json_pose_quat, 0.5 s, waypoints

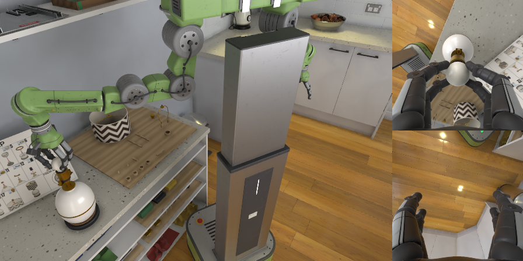R 232 -541 942, 0 0 -100, 71 71 0, 126, tips 18 -74 147, 18 74 147, -18 74 147, -18 -74 147. L 77 701 1072, 0 0 -100, 54 84 0, 27, tips 19 21 145, 18 -22 146, -18 -20 146, -18 21 145. Base. Camera -762 535 1734, 72 -32 -61, -42 -90 -3
{"right": {"position": [0.232, -0.541, 0.942], "rotation": [0.001, -0.383, -0.924, -0.001], "gripper": 0.126, "thumb": [0.018, -0.074, 0.147], "index": [0.018, 0.074, 0.147], "middle": [-0.018, 0.074, 0.147], "ring": [-0.018, -0.074, 0.147]}, "left": {"position": [0.077, 0.701, 1.072], "rotation": [0.001, 0.281, 0.960, -0.001], "gripper": 0.027, "thumb": [0.019, 0.021, 0.145], "index": [0.018, -0.022, 0.146], "middle": [-0.018, -0.020, 0.146], "ring": [-0.018, 0.021, 0.145]}, "base": [0.000, 0.000, 0.000]}

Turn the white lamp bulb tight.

{"right": {"position": [0.232, -0.542, 0.944]}, "left": {"position": [0.077, 0.700, 1.073], "rotation": [0.001, 0.283, 0.959, -0.001], "gripper": 0.033, "thumb": [0.019, 0.024, 0.145], "index": [0.018, -0.026, 0.146], "middle": [-0.018, -0.023, 0.145], "ring": [-0.018, 0.024, 0.145]}}
